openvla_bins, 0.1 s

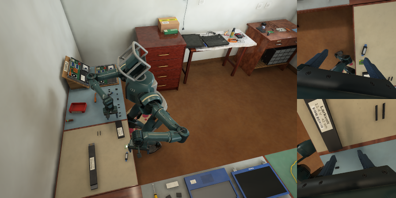R -307 157 1421, 0 66 75, -98 16 -14, 67. L -63 356 1136, 1 66 75, -99 -8 8, 110. Base. Camera 1228, 0 -66 -75

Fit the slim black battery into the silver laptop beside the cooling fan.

141 142 119 128 126 126 155 128 128 128 128 128 128 255 128 128 128
